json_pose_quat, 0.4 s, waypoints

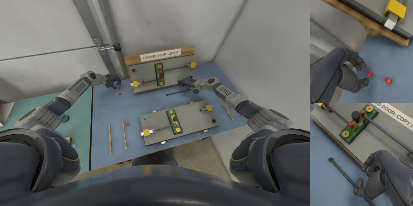R 597 -198 46, 10 31 -95, 75 60 27, 10, tips 17 29 107, 18 64 108, 7 44 74, -10 40 66, -21 39 60. L 626 297 47, 7 -5 -100, -86 50 -8, 24, tips 15 -27 125, 24 -66 125, 6 -66 125, -10 -40 66, -21 -39 60. Base. Head 0 60. Camera 101 0 692, 50 0 -87, 0 -100 0
{"right": {"position": [0.597, -0.198, 0.046], "rotation": [0.021, -0.417, -0.894, -0.162], "gripper": 0.010, "thumb": [0.017, 0.029, 0.107], "index": [0.018, 0.064, 0.108], "middle": [0.007, 0.044, 0.074], "ring": [-0.010, 0.040, 0.066], "little": [-0.021, 0.039, 0.060]}, "left": {"position": [0.626, 0.297, 0.047], "rotation": [0.018, -0.498, 0.866, -0.037], "gripper": 0.024, "thumb": [0.015, -0.027, 0.125], "index": [0.024, -0.066, 0.125], "middle": [0.006, -0.066, 0.125], "ring": [-0.010, -0.040, 0.066], "little": [-0.021, -0.039, 0.060]}, "base": [0.000, 0.000, 0.000], "head": [0.001, 1.049]}

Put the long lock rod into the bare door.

{"right": {"position": [0.595, -0.198, 0.026], "rotation": [0.147, -0.593, -0.782, -0.125], "gripper": 0.009, "thumb": [0.017, 0.030, 0.105], "index": [0.018, 0.060, 0.107], "little": [-0.021, 0.040, 0.060]}, "left": {"position": [0.627, 0.298, 0.047], "gripper": 0.025, "thumb": [0.015, -0.027, 0.124], "middle": [0.006, -0.067, 0.124], "ring": [-0.010, -0.040, 0.067]}, "base": [0.000, 0.000, 0.001], "head": [0.002, 1.047]}
